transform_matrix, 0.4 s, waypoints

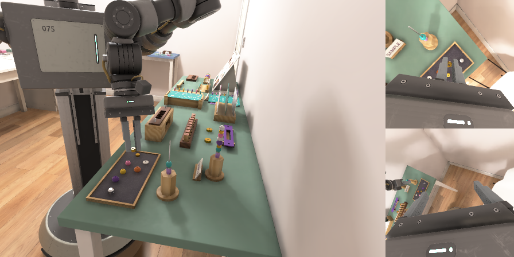R 415 -338 340, 63 29 -72, 14 -95 -27, 110. L 568 130 130, 37 1 -93, 4 -100 0, 12. Base. Camera 1043 57 407, -82 39 -42, 39 91 9
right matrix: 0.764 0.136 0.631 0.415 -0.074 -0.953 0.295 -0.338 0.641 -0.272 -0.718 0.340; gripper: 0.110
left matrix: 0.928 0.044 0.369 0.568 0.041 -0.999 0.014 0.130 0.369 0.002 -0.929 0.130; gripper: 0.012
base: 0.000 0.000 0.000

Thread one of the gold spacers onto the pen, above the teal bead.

right matrix: 0.764 0.136 0.631 0.415 -0.074 -0.953 0.294 -0.339 0.641 -0.271 -0.718 0.340
left matrix: 0.928 -0.049 0.369 0.587 -0.047 -0.999 -0.015 0.187 0.369 -0.003 -0.929 0.185; gripper: 0.000
base: 0.001 0.000 0.001
